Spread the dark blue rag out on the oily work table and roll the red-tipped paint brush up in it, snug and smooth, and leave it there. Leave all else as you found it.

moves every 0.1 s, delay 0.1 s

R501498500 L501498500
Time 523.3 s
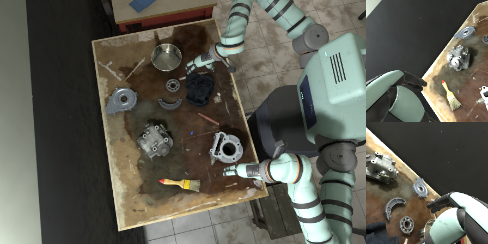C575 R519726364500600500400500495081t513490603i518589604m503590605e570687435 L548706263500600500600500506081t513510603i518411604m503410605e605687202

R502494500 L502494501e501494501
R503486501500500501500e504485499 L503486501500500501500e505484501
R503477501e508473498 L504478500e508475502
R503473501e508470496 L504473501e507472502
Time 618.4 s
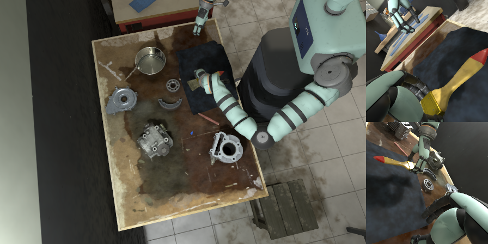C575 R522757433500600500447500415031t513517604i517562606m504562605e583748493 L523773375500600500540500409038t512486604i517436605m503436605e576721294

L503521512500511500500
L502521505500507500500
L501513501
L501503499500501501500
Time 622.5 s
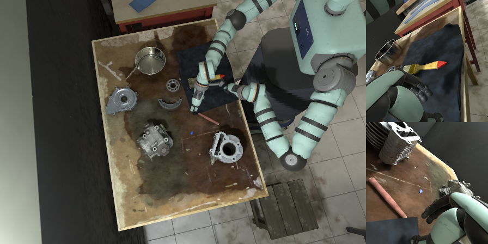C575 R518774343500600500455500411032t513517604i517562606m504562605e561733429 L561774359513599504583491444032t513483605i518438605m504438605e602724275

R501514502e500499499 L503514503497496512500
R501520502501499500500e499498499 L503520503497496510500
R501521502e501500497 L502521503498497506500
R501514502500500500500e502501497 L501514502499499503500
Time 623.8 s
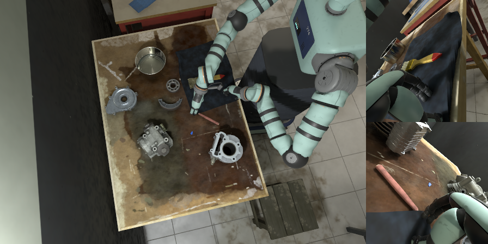C575 R518784343500600500455500410032t512517604i518562605m504561605e562733428 L562784359499600500586501449032t513483604i518438605m504439605e609734278

R501505503 L498502501
R501505504t501505500m500496500 L497502502t501500500i500505500m500505500
R502506505t501505500i500495500m500495500 L497502502i500505500m500505500
R502506505i500494500m500495500 L497502502i500505500m500505500
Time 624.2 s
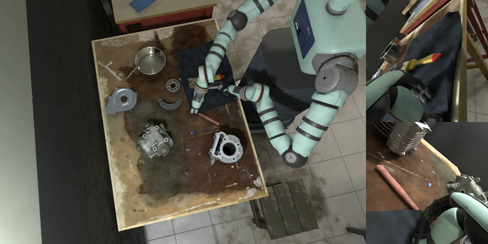C575 R518784344500600500455500410025t512521604i518561606m504556605e562734430 L561784360499600500586501449027t512484604i518445605m504445605e608734279

R502505505t501504500i500499500m500495500 L497501502t500499500i500505500m500505500
R501505505t501504500m500495500 Li500505500m500505500
R501505505t500504500m500495500 L497502501i500505500m500505500
R502505505t500504500m500495500 L497502502i500505500m500505500
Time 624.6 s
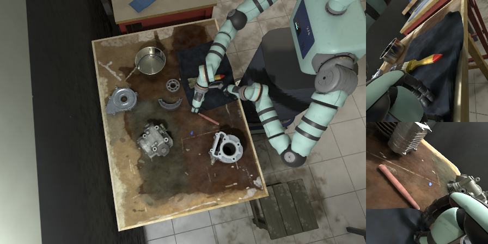C575 R519784345500600500456500410018t512525604i518560605m504551605e562735431 L560784360499600500586501449023t512486605i518451606m504451605e607735279

R502505505t500504500m500495500 L497502502i500506500m500505500
R501505505t500504500m500495500 L497503502t501497500i500506500m500505500
R501505505t500504500m499500500 Li500506499m500505500
Rt500504500 L499502501i500506498m500505500
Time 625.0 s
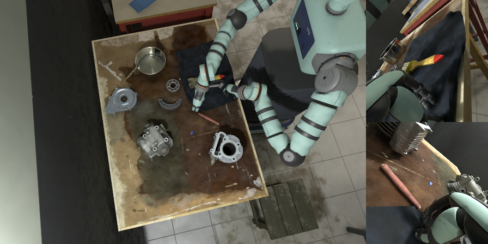C575 R519784346500600500456500410011t512529604i518558605m504547605e562735432 L559784361499600500586501449019t512487605i518457606m504456606e606735280

Rt500504500m500502500 Lt501495500i500503499
Rt500504500 Lt502485498i499505498m500502498
Rt500505500 Lt503475494i498510495m500505496
R500505502t500505500 Lt504468490i498515492m501508495
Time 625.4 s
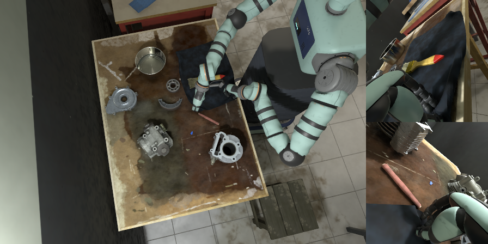C575 R520784346500600500455500410010t513532605i518559605m504550605e561735432 L559784361499600500586501449001t513477603i518465603m504462604e606735280

R500505502t500506500 L499502501i498512493
Rt500507499 Lt503476491i497513492m501506498
Rt500507498i500497500m500498500 Li497514492
Rt501518493i499488497m500493498
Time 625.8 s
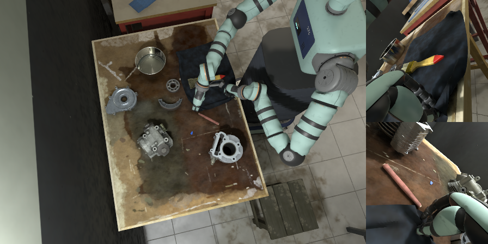C575 R520784346500600501455501410006t513535606i518559606m504550605e561735432 L559784361499600500586501449000t513475603i517464603m504466602e606735280

Rt503527488i499482495m500490496 Lt503476491m501505498
R500503502t503526487i499483494m500490496 L500501500t503474490
L500501500
R500503502
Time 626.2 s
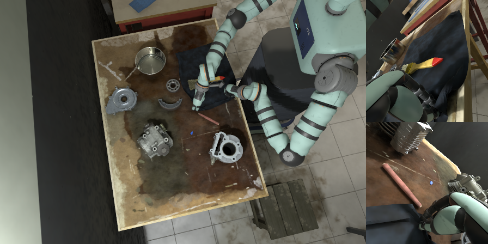C575 R520784346500600500456500410000t513542604i517553604m503546604e561736433 L559784361499600500586501449000t513474604i518464604m504467603e606735280

hold
Rt503524487i500485495
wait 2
Rm501492496
R500501502 L500499501
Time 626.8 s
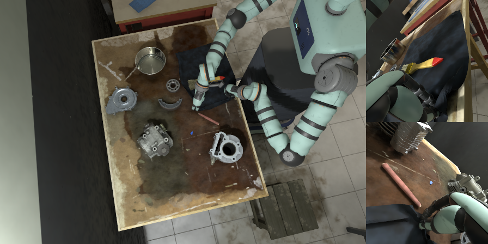C575 R519784346500600500455500410000t514543604i518553605m503545604e561735433 L559784361499600500586501449000t513474604i518463604m504467603e606735280

R498489507 L500490505
R495476512 L500480510
R495468514t502524487 L500474513500501497500t503475490
R496468513 L501475513500502495500
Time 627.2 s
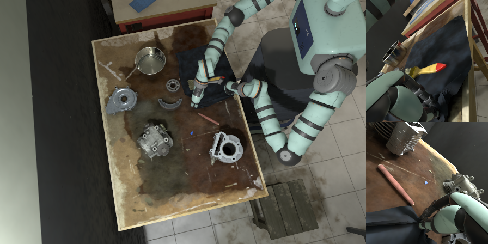C575 R517776350500600501455501411000t514543603i519554605m503544604e559734437 L559777364500600500586500449000t513473604i518463604m503466603e602734281

R497479508 L501484509500502496500
R499492503i498484494 Lt503475489
L501498500
hold
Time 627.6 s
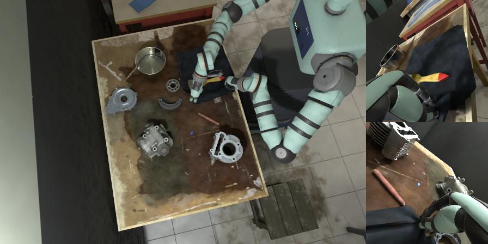C575 R516771352500600501455501410000t514544603i518554605m503544604e557732439 L559774366504600500585497447000t513473604i518463604m503466604e598733282

hold
hold
R501499502 L501499502
L501500502
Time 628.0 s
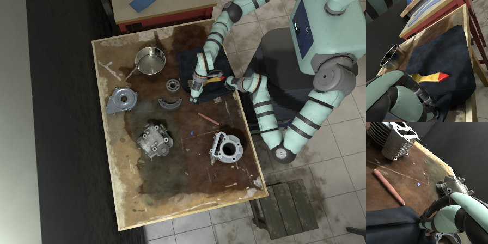C575 R516771352500600501455501410000t514544603i518554605m503544604e557733439 L559773366504600500585497447000t513473604i518463604m503466604e598733282

R500499502
hold
R501498501
hold
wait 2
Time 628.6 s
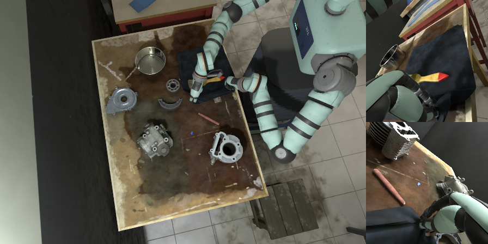C575 R516771352500600501455501410000t514544603i518554605m503544604e557733439 L559774366504600500585497447000t513473604i518463604m503466604e598733283

R497485516493500498500 L498488512496499500500
R494473531486500497500 L495479524492498499500
R492477540484500496500 L494482531491498500500
R491488541483500496500 L494489532492499501500
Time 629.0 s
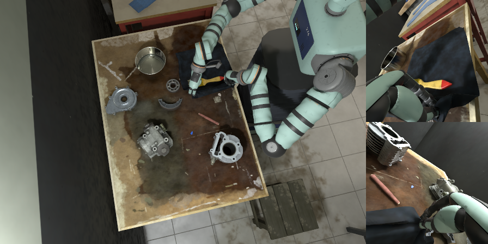C575 R514764362504599485455488411000t514544603i518554605m503544604e557736453 L557768374504600492586492449000t513473604i518463604m503466604e586734293

R491497539483500496500 L494496530492499500500
R491504536484500495500 L495502528492500499500
R492512535484500495500 L495508526491500499500
R492518532483500496500 L495512524491500498500
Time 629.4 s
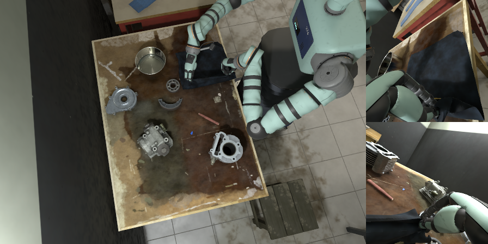C575 R511765378510592461454470417000t514544603i518554605m503544604e564743468 L554769386505598479586485451000t513473604i518463604m503466604e574735311

R493522526485501496500 L497515519493500498500
R495525519488501497500 L499518514495500499500
R497528513490500498500 L500521509495500499500
R497528508491500498500 L501520505496500499500
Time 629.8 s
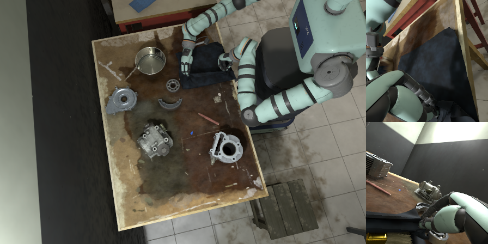C575 R508777386514582444452456424000t514544603i518554605m503544604e572750469 L553778393508595469585478453000t513473604i518463604m503466604e572738321

R499517504 L502512502498500499500
R500505501498500500500
R501499500500500500500 L502500500
hold
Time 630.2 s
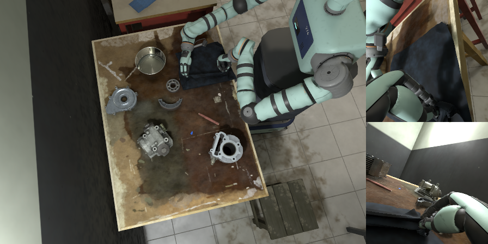C575 R507781387515578440451453427000t514544603i518554605m503544604e574752467 L553781393509594467585476454000t513473604i518463604m503466604e573739323

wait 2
Rt502522488m501494497 Lt503476491i497514492m501504497
Rt501512494i500488496m501498498 Lt502482494i498506496m500499499
Rt499495499i500493499m501504500 Lt501493499i500492502m500489501
Rt498485501i500497500m500507501 Lt500500501i501486502m500486501
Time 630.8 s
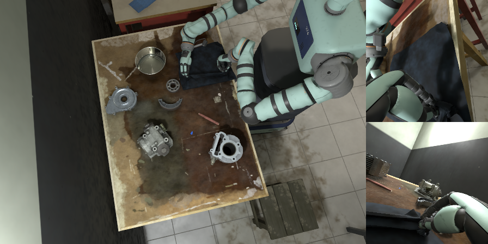C575 R507781387515579440451453426000t515543604i518554605m503544604e573752467 L553781393509594467585476454000t512471604i515460604m503463604e573739322

Rt498485501m500507502 Lt501502501i502489501m500487501
Rt498488500 Li502493500m501491501
Rt499495500 Li501498499m500497500
Rt500499500
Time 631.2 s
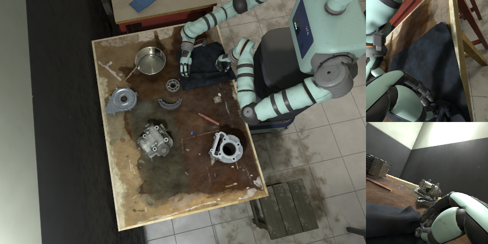C575 R507781387515579440451453426011t513528604i518551605m503551605e573752467 L553781393509594467585476454011t512472605i518449605m504448605e573739322

Rt500496501i500504501m500504500 Lt500504500i500497500m500498500
Rt500496500i500505500 Lt500505500i500496500m500496500
Ri500504500
Rm500502500 Li500498500
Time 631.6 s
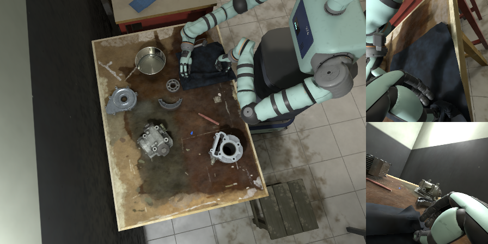C575 R507781387515579440451453426018t512524604i518555605m503555606e573752467 L553781393509594467585476454018t512476605i518445605m503445605e573739322

Rt500497500i500503500m500503500 Lt500503500i500497500m500497500
Rt500495500i500505500m500506500 Lt500506500i500494500m500495500
hold
Rm500503500
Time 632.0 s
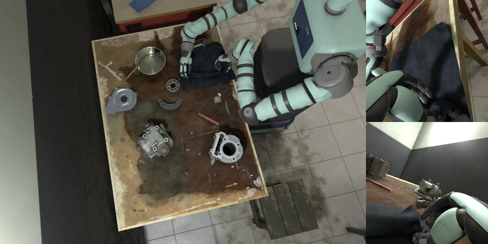C575 R507781387515579440451453426027t512520604i518559605m503560606e573752467 L553781393509594467585476454028t512481605i518440605m503440605e573739322

hold
hold
R501494502 L500493500
R500479510501500500500 L498478501
R501469520504501501500 L494468500502500501500
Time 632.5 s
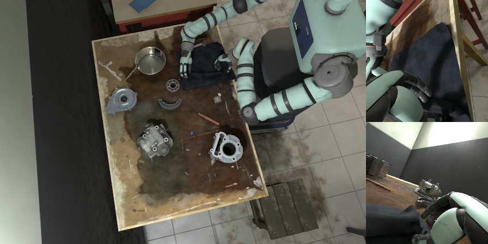C575 R507779388515579440451453426029t512519604i518560605m503561606e573751470 L553779394509594467585476454031t512482605i518439605m503440605e571737323

R505475528510502502500 L488474495505500502500
R509485532515503502500 L484485488507500502500
R511490534517504503500 L482492483508499502500
R511492535517504503500 L481494482509499503500
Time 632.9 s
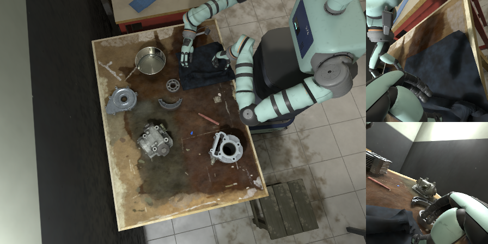C575 R509771401510588454449465421029t512518604i518560605m503561606e574745486 L546770391507597475586482452031t512482605i518439605m503440605e572734315

R511492535517503503500 L480494483509500503500
R511493535517503503500 L480495483509500503500
R511494534517504502500e504483523 L480495485509500503500
R512494531517504502500e503484520 L480496489509499503500
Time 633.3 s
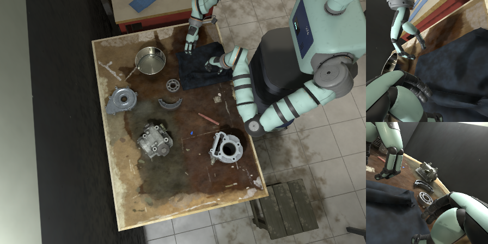C575 R514769416504597475446481418029t512518604i518560605m503561606e575739497 L538768385503599487586491451031t512482605i518439605m503440605e575734307

R515496526516503502500e503485517 L479497496508499502500
R518498521514502502500 L476499503507500502500
R520500514508500501500 L474501513504501502500
R524503508t501499500i500501500 L472503522501501501500m500499500
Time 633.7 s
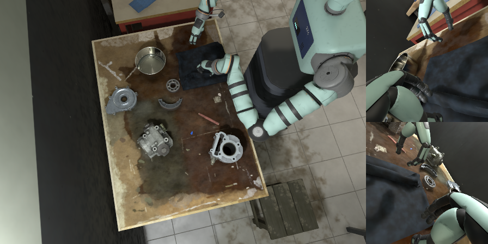C575 R521768429499600499442499418029t512518604i518560605m503561606e579732507 L526768384500600500587500450031t512482605i518439605m503440605e576734306

R526505503500498500500 L470505531500502500500
R528507498500498499500 L469506537
R529507495500498499500t500499500 L469506539500502501500
R530507495500498500500m500501500 L469506539
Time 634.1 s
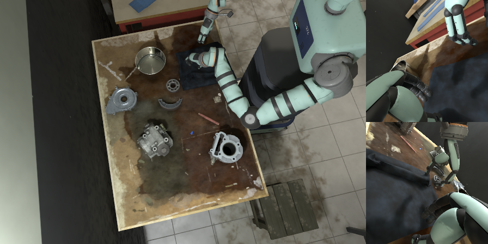C575 R532771430500600500444500417031t513518604i518561605m503561606e586734510 L513771398501600500586499448031t512482605i518439605m503439605e568732324

R530507495500498500500 L469506540501501501500
R526505496 L474505535500501501500
R515502497 L487502519500501502500
L497499505
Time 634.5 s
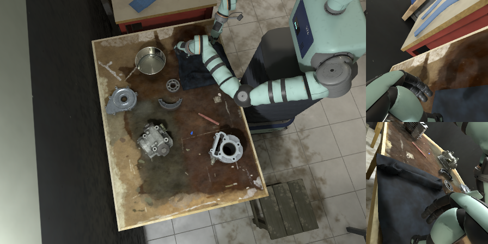C575 R543774428500600500446500416032t513517604i518561605m503562606e591736512 L500774414501600499584499446031t512483605i518439605m503439605e564727341

hold
hold
hold
hold
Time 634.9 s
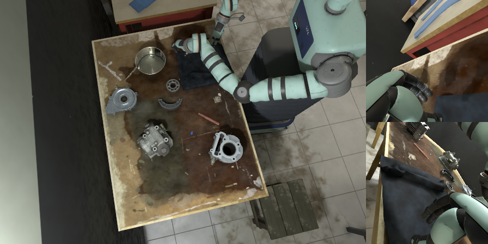C575 R544774428500600500446500416032t513517604i518561605m503562606e591736512 L500774414500600500584500446031t512483605i518439605m503439605e564728341

R501499499
hold
hold
R502509500499499501500e508509498 L501509498500500499500
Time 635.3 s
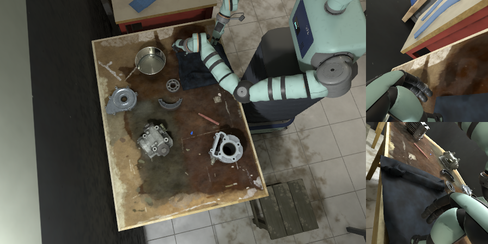C575 R544774428500600500446500416032t513517604i518561605m503562606e591736512 L500774414499600500584500446031t512483605i518439605m503439605e564728341

R504520501 L501520498500500498500
R503522501 L501521498
R502517500 L500516499
R502509499 L501509499
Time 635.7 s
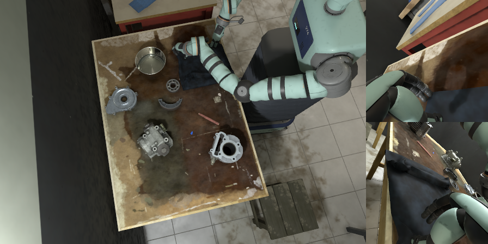C575 R544782428499600499447499415032t513517604i518561605m503562606e596741510 L500782413501600500584499446031t512483605i518439605m503439605e565730344

hold
hold
hold
hold
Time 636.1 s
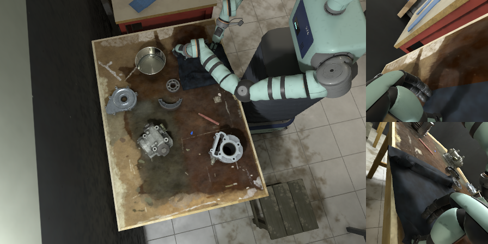C575 R545784428499600499447499416032t513517604i518561605m503562606e596741510 L500784413501600500584499446031t512483605i518439605m503439605e565731344

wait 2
Rt500500501 L501498498
hold
L501499499
hold
Rt500499500
R500500499 L501499499i500499501
R500502499 L501501499
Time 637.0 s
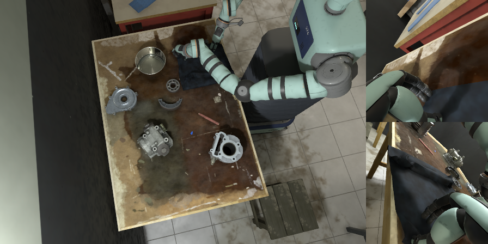C575 R545784428499600499447499416032t513517605i518561605m503562606e596741510 L500784413501600500584499446031t512483605i518439605m503439605e565731344

R501504500 L501502499
R501505500 L501503499
R500505499t500505500i500496500m500495500 L501504499t501495500i500505500m500504500
R499505498499500500500i500495500 L502504499
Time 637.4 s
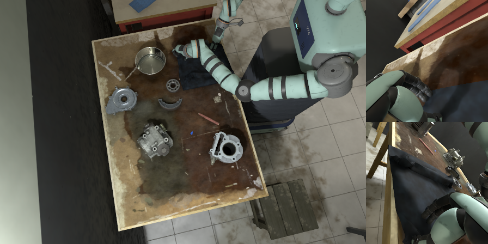C575 R545784428499600499447499416031t512517605i518560605m503561605e596741510 L500784413500600500584500446030t512482605i518439606m503440605e566731344

R499505498t500506500m500495500 L502504498t500495500i500506500m500504500
R499505498t500502500i500495500m500494500 L503504497t500495500i500500499m500504500
R499504497i500495500 L503504497i500499500m500504500
R499504496i500495500m500494500 L503504497t500496500m500504500
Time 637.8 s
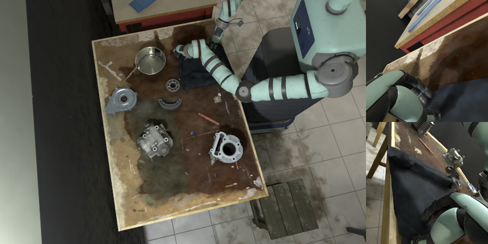C575 R544784427499600499446499416026t512515605i518554605m503554606e595742509 L501784413500600500584500446021t513476605i518441605m503445605e566732343

R498504496i500495500m500494499 L503504497t500496500m500504500
Ri500495500m500494500 L503504497t500496500m500505500
R499504497i500495500m500495500 L503504497t500495500
R499504497i500495500m500495500 L503504497t500495500m500505500
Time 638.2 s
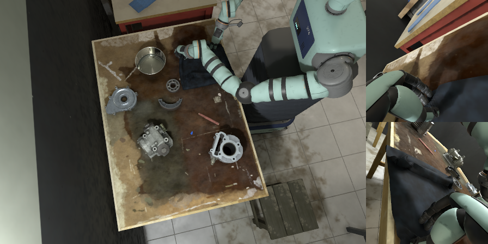C575 R544784426499600499446499416023t512512605i518548606m503547605e594742508 L501784412500600500584500446015t513471605i518440605m503448605e566732342

R498504497i500494500m500494500 L503503497t500495500m500505500
R498504497i500494500m500495500 L503504496t500495500m500505500
R499504497i500494499m500494500 Lt500495500m500505500
Rt501511499i499497499m500499499 Lt500494500m500501500
